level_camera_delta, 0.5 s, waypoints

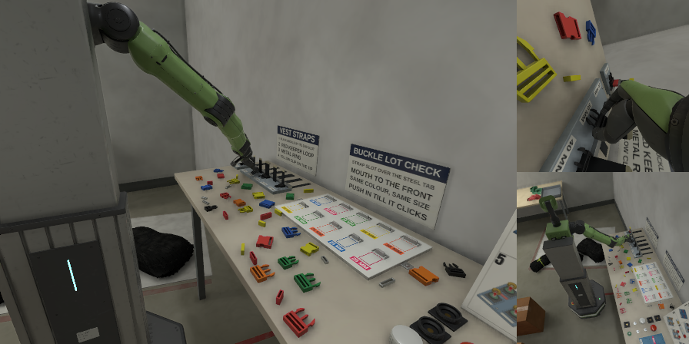R -14 398 1233, 60 75 30, -44 -1 90, 18, tips 17 23 124, 16 68 126, 7 45 63, -10 43 55. Base. Camera 439, 0 32 95, 100 -1 0

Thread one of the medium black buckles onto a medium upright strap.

R504511502501500499485t502524493i503477493m500500500r500500500 B500500500
